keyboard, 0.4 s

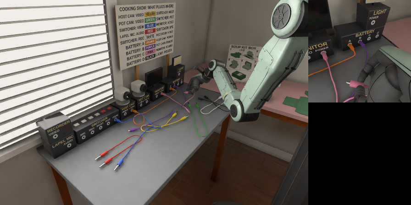R 225 564 1145, -45 88 -16, -5 15 99, 0, tips 20 42 129, 25 67 131, 8 54 75, -14 52 68. Base. Camera 635, 0 48 88, 100 -1 0

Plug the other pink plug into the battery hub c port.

> d34 f11 w60 k2 e16
